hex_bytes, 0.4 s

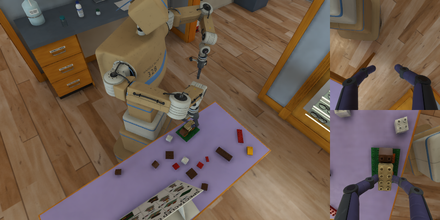R 172 1058 684, 0 100 0, -70 0 72, 25, tips 0 -21 145, 0 20 146. L 269 1055 1109, 0 100 -1, 27 0 96, 43, tips 0 31 146, 0 -29 147. Base. Camera 1861, 2 80 60, 100 -2 0

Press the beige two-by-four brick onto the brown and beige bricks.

827804811800800800EC6800800800800800800800800800800800800A6C800800800800800800800800800
